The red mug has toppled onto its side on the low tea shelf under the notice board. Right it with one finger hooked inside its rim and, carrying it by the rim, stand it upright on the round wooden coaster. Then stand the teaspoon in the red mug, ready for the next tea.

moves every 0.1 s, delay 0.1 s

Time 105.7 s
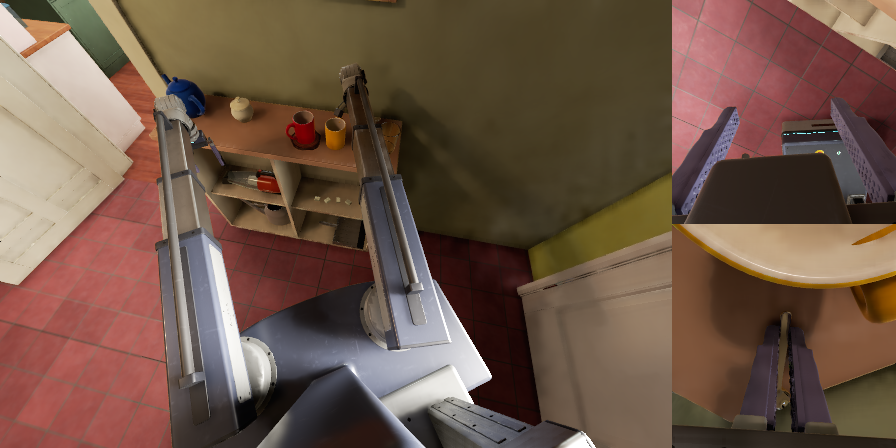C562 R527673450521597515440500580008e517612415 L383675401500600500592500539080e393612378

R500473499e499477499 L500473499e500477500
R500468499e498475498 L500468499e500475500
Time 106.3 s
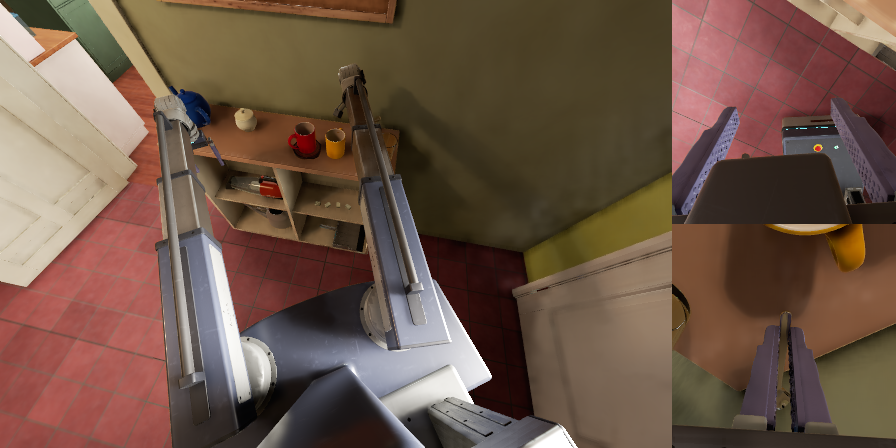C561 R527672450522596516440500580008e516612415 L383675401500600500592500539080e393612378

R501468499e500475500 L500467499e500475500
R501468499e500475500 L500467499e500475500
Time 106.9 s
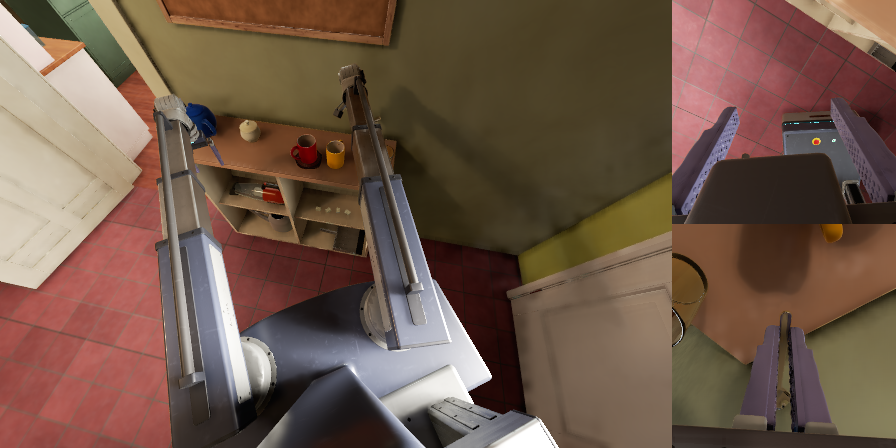C561 R527672450522596516440500580008e517612415 L383675400500600500592500539080e393612377

R500473499e502475501 L500473499e500475500
R500480499e502481501 L500480499e500481499
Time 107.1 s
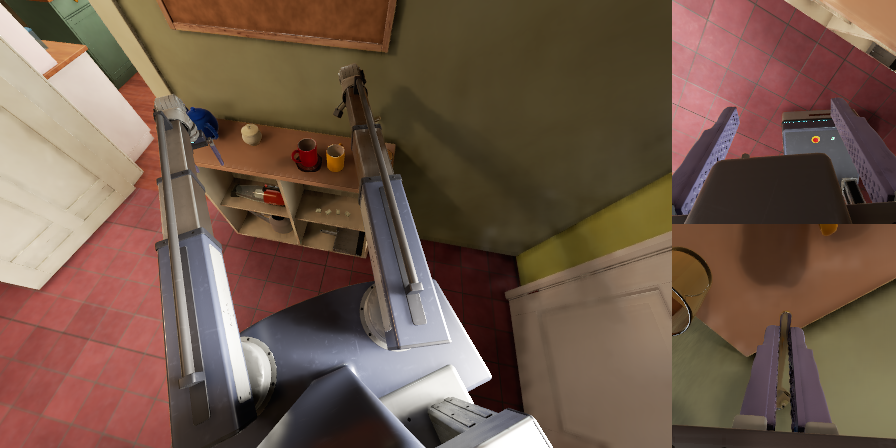C561 R527672450522596516440500580008e517612415 L383675401500600500592500539080e393612378

L500489499
hold
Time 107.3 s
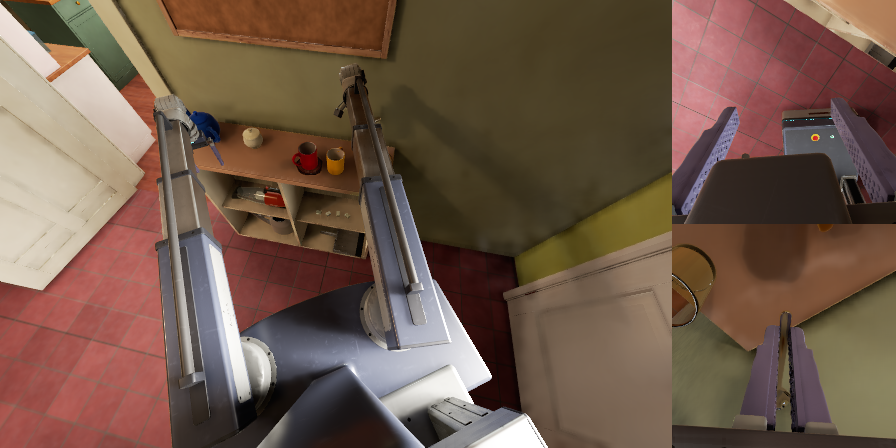C561 R527673450521597515440500580008e517612415 L383675401500600500592500539080e393612378

hold
R491501496498500503500
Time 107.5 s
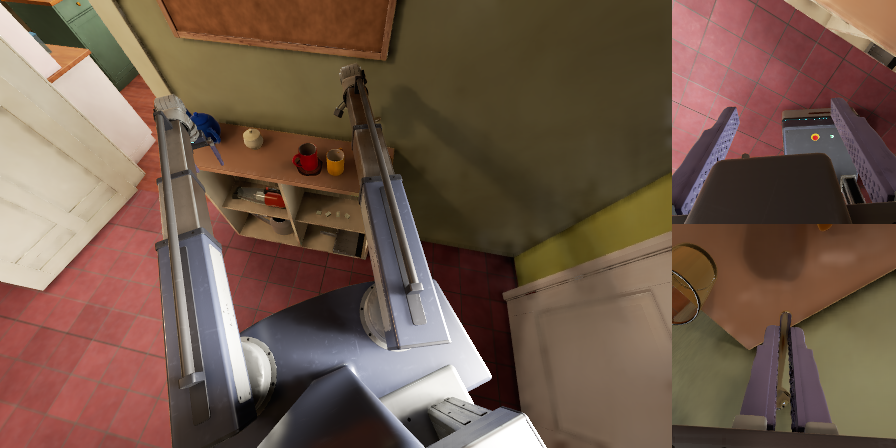C561 R527673450521597515440500580008e517612415 L383675401500600500592500539080e393612378

R480502492495501508500
R468504488492501513500
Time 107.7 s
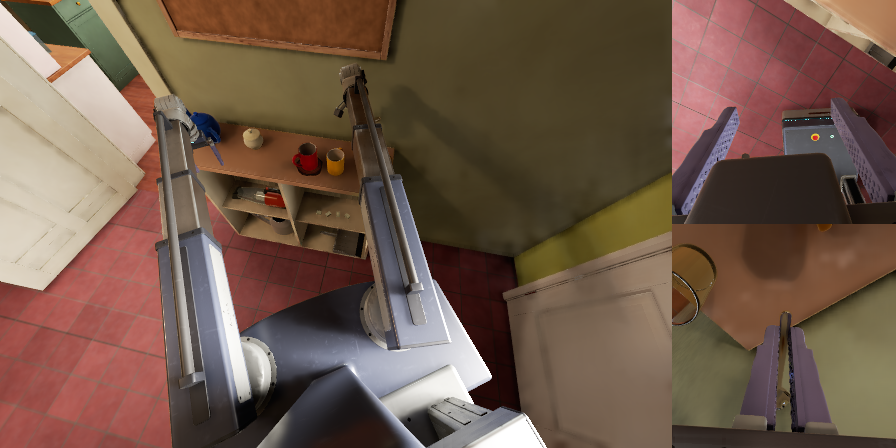C561 R525673449518597514440500580008e516612416 L383675401500600500592500539080e393612378

R461503487490502516500
R456501486488502517500
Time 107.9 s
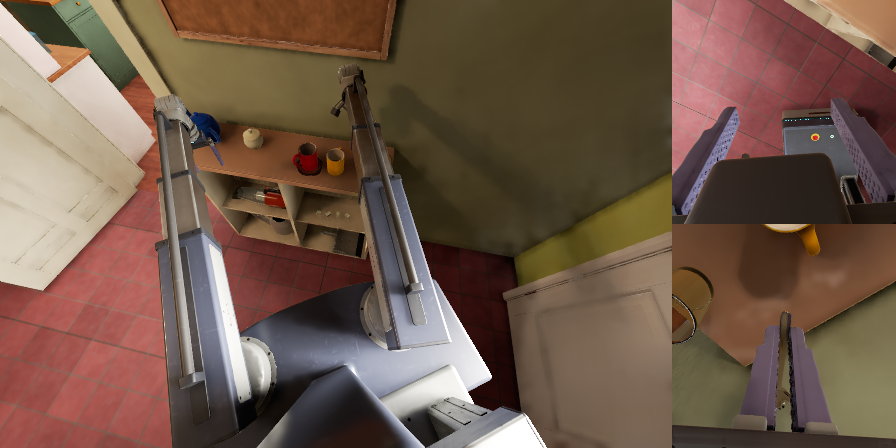C561 R519674447510599508441499581008e515612417 L383675401500600500592500539080e393612378

R455498485488502518500
R456495485488501518500
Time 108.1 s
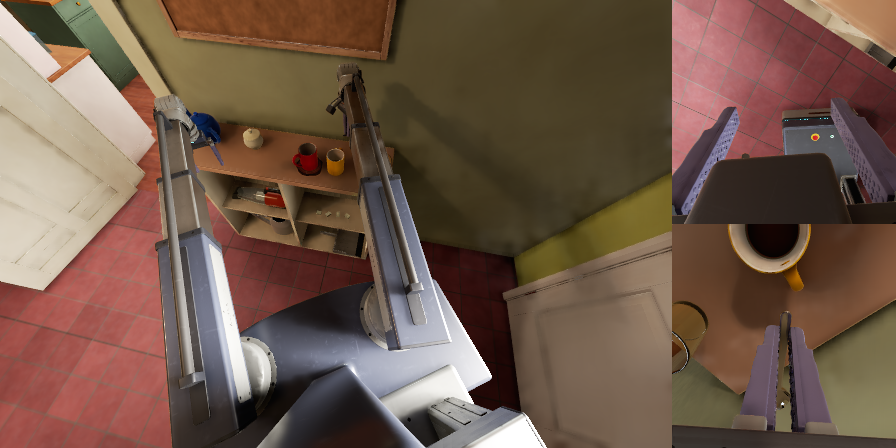C561 R512675445501600502442499581008e515612419 L383675401500600500592500539080e393612378

R457492486488502518500
R458489487488502518500
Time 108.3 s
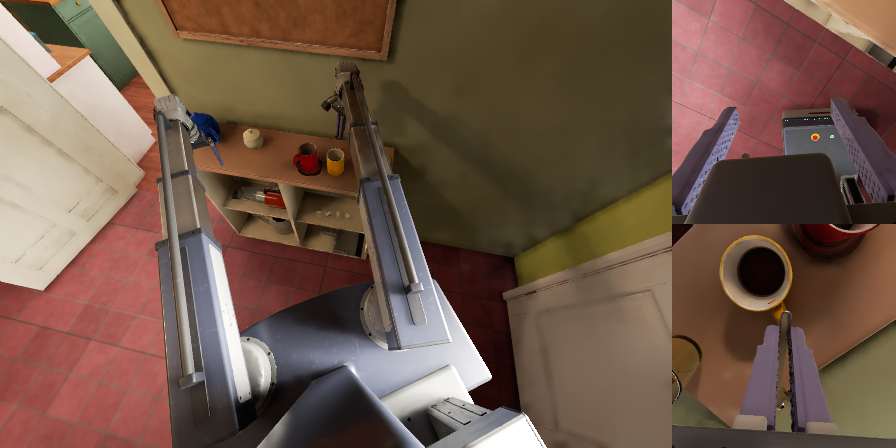C561 R504674442490599494443499582008e514612421 L383675401500600500592500539080e393612378

R459486487488502518500
R459482486488502518500
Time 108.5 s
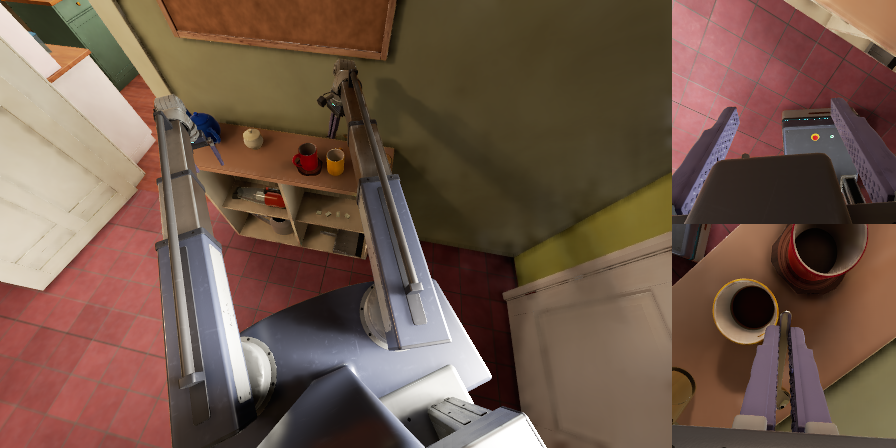C561 R496673440478597486444499583008e513612423 L383675401500600500592500539080e393612378

R459479487488502518500
R460476487488502518500
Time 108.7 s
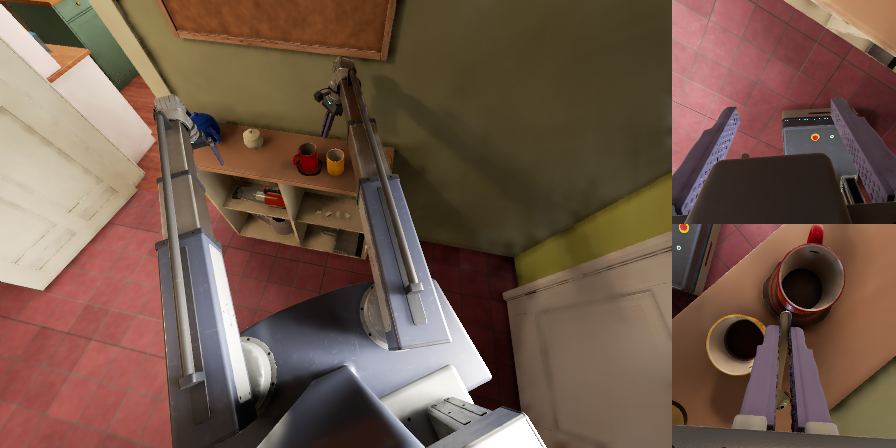C561 R486669437464590477446499584008e511612426 L383675401500600500592500539080e393612378

R460473488488501518500
R462471488489501518500
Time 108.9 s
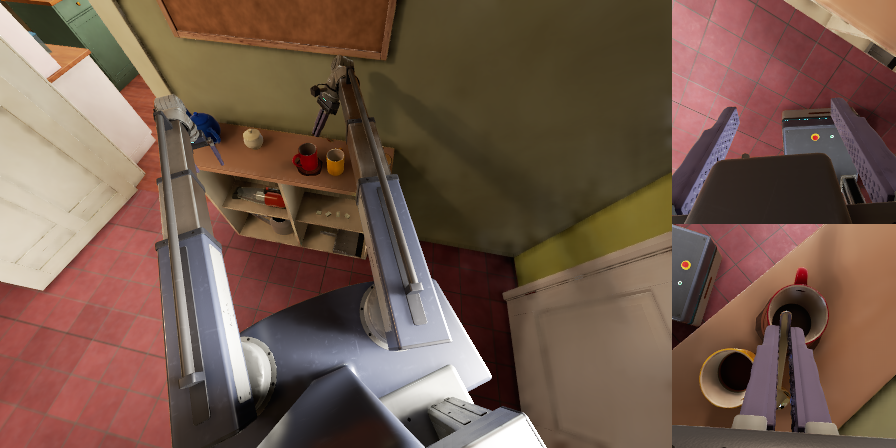C561 R480666435456585473447499585008e511612427 L383675401500600500592500539080e393612378

R465471489490502516500
R472476490492502513500
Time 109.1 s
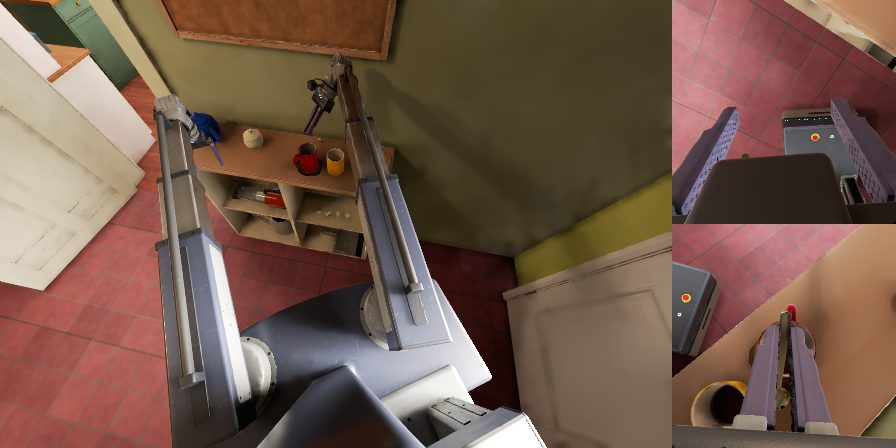C561 R472661433446577467447500585008e510612429 L383675401500600500592500539080e393612378

R481482493494501509500
R491489496
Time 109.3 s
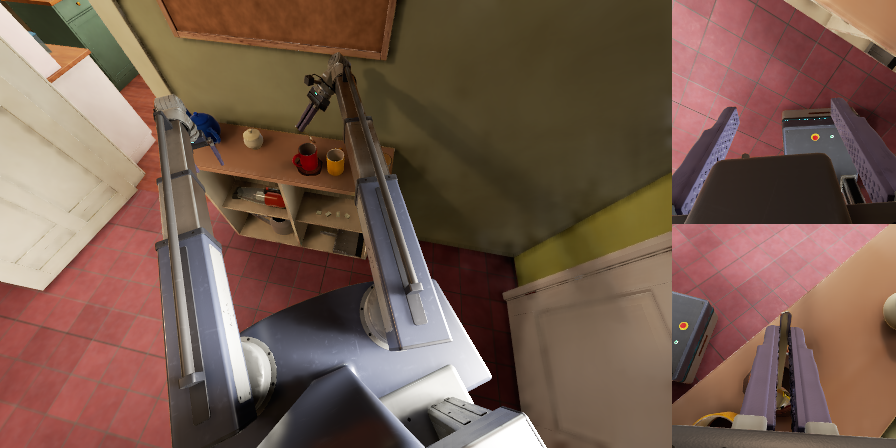C561 R466656431439570463448500586008e508612429 L383675401500600500592500539080e393612378

hold
hold
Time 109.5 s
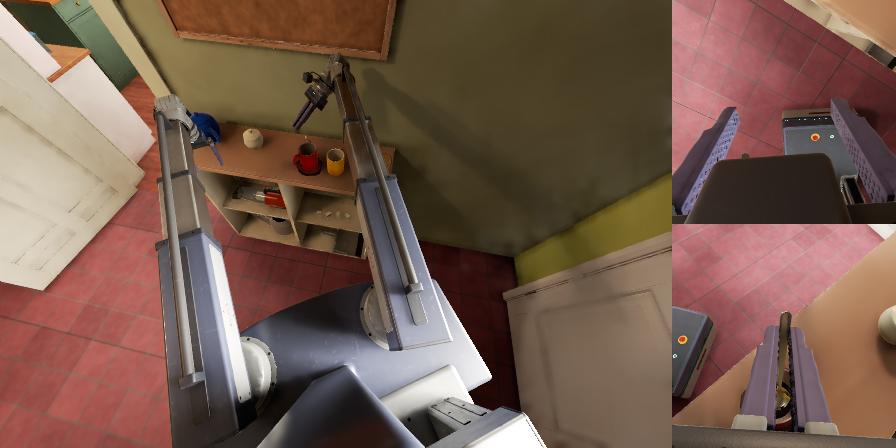C561 R464654430436566461449500586008e508612430 L383675401500600500592500539080e393612378

R500498500500500500500
hold
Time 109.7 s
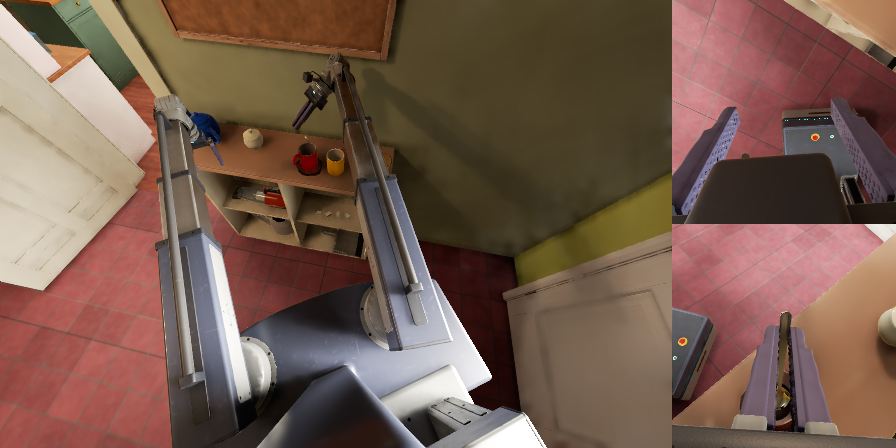C561 R464653431436566461449500586008e508612430 L383675401500600500592500539080e393612378

R500500499 L501501499
R500506499e500507499 L501506499e500507500
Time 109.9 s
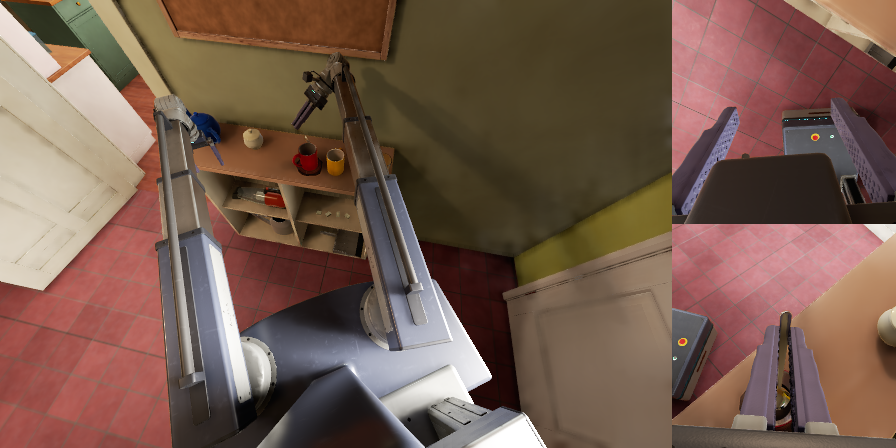C561 R464653431436566461448500586008e508612430 L383675401500600500592500539080e393612378

R501514499e500515499 L500514499e500515500
R500522499e500521499 L500522499e500521500
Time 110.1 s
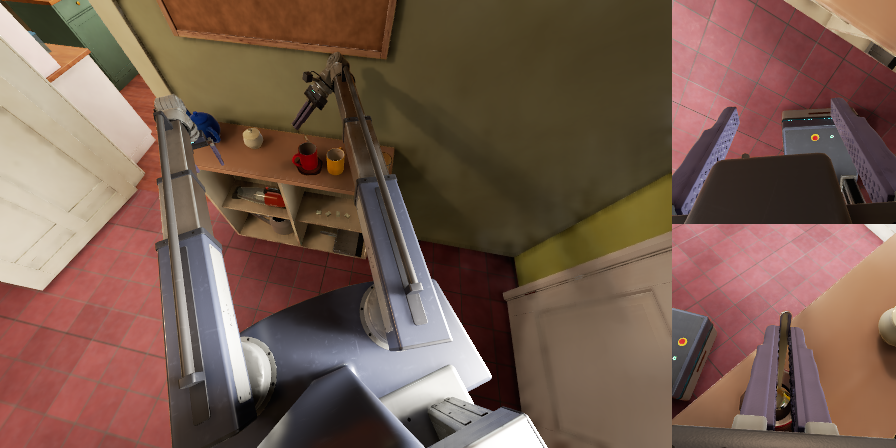C561 R464653431436566461448500586008e508612430 L383675401500600500592500539080e393612378

R500528499e499525498 L500528499e500525500
R500531499e497525498 L500531499e500525500
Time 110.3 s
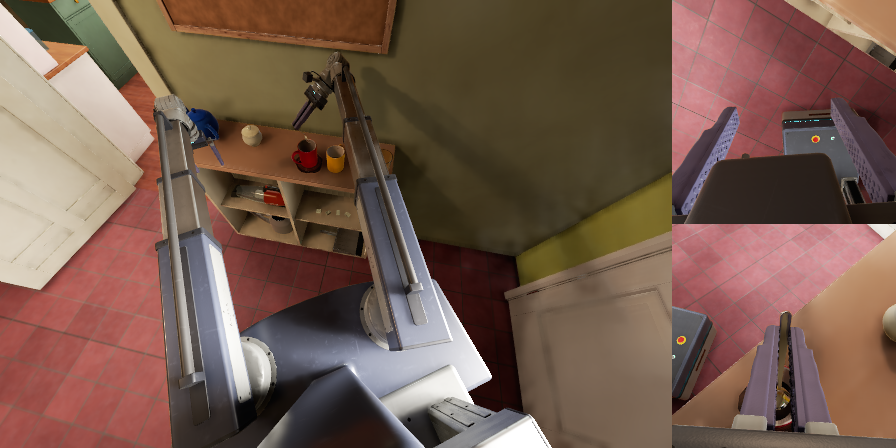C561 R464654431436566461449500586008e508612430 L383675400500600500592500539080e393612377

R501530499e498525498 L500531499e500525500
R501528499e499525499 L500531499e500525500
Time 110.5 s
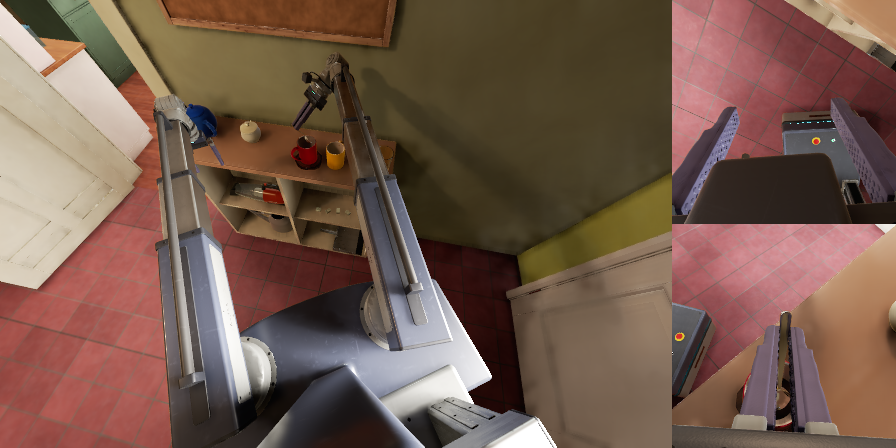C561 R464654431437567462449500586008e507612430 L383675400500600500592500539080e393612378

R500527499e500525499 L500530499e500525500
R500527499e500525500 L500531499e500525500
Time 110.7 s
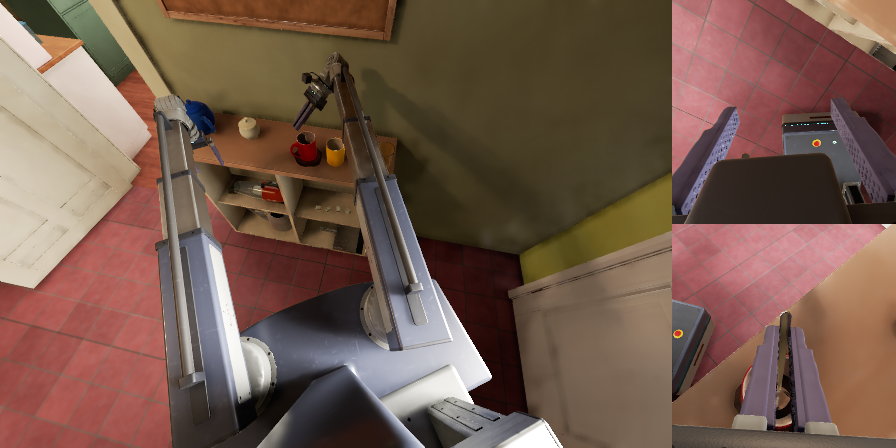C561 R464654431437567462449500586008e507612430 L383675400500600500592500539080e393612378

R500526499e500525499 L500530499e500525500
R500524499e501525500 L500528499e500525500
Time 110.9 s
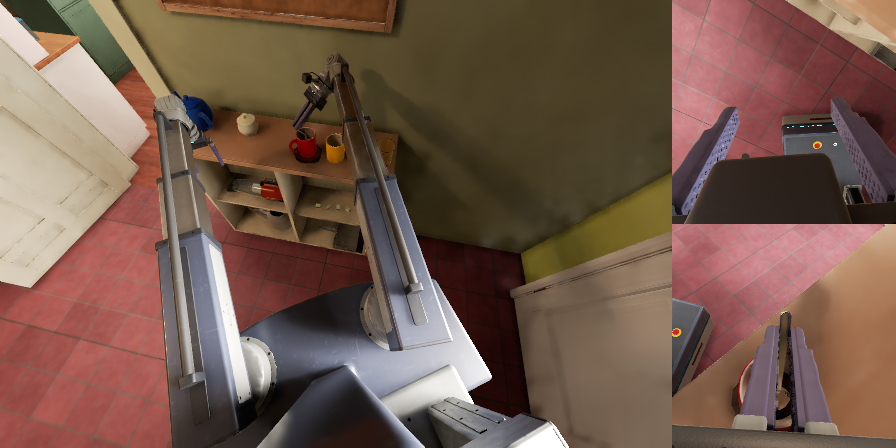C561 R464654431437567462449500586008e507611430 L383675400500600500592500539080e393611377

R501520499e503525501 L501523499e500525500
R501513499e502517501 L501516499e500517500
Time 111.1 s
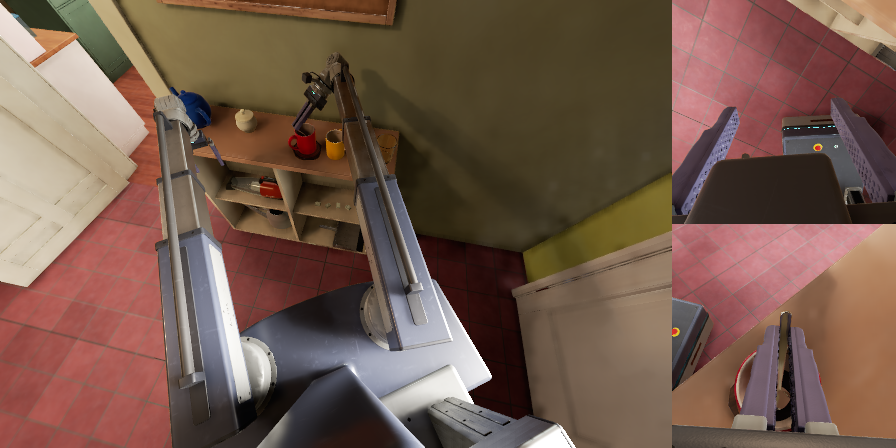C561 R464654431436566461448500586008e508612430 L383675400500600500592500539080e393612377

hold
hold
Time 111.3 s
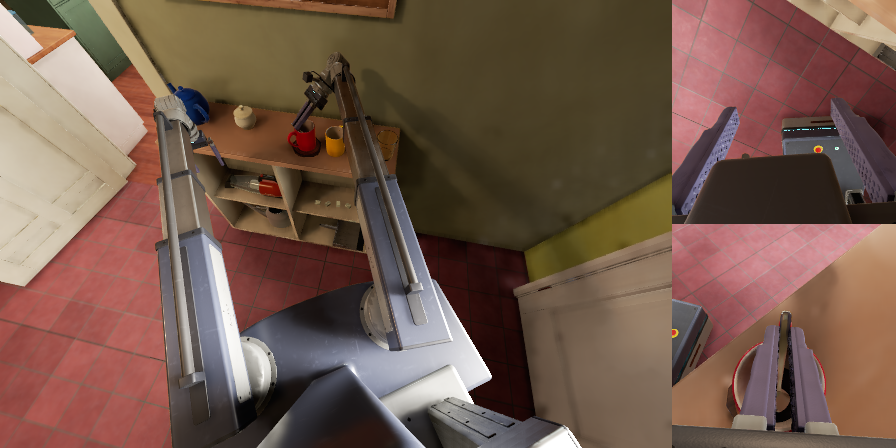C562 R464653431436566461448500586008e508612430 L383675400500600500592500539080e393612377

hold
R500498499500500500522 L500498500
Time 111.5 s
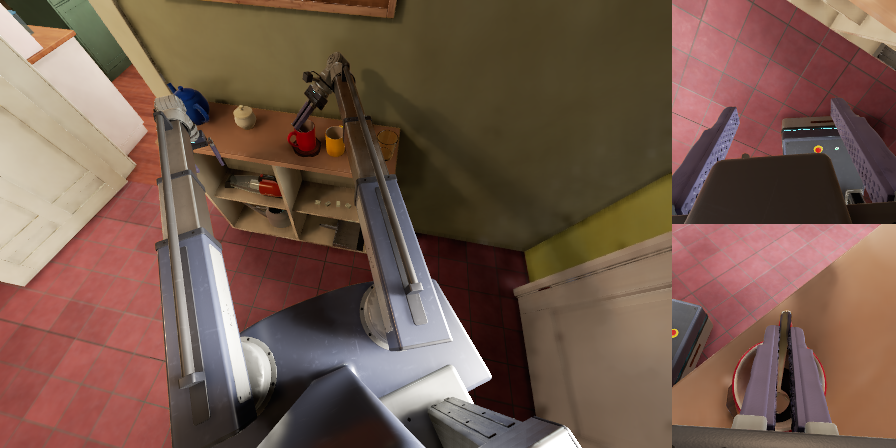C561 R464653431436566461448500586008e508612430 L383675400500600500592500539080e393612377

hold
hold
hold
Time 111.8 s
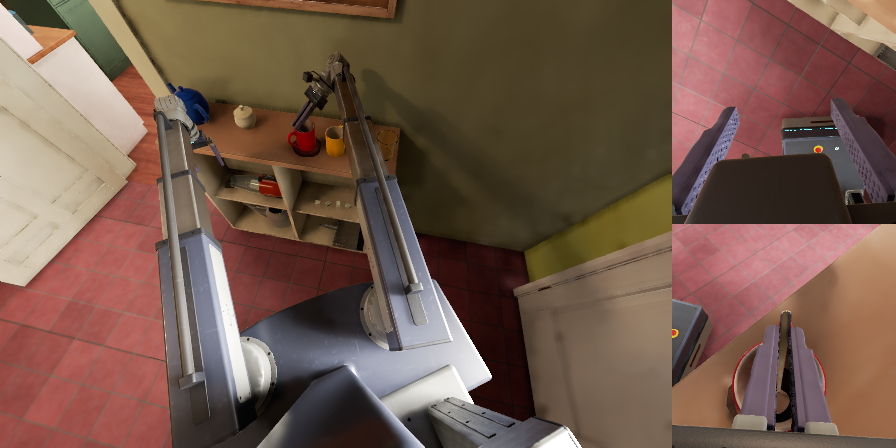C561 R464653431436566461448500586016e508612430 L383675401500600500592500539080e393612378

hold
hold
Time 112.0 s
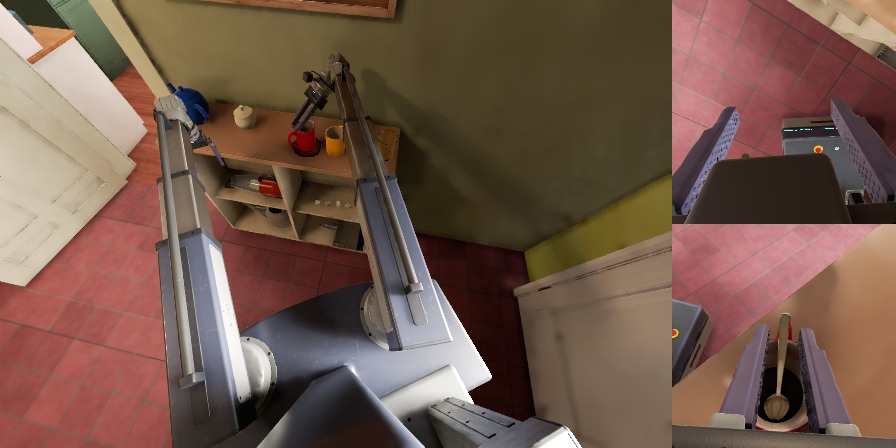C561 R464653431436566461448500586029e508612430 L383675401500600500592500539080e393612378

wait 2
R500496499 L500496499
R500490499e500492500 L500490499e500492500
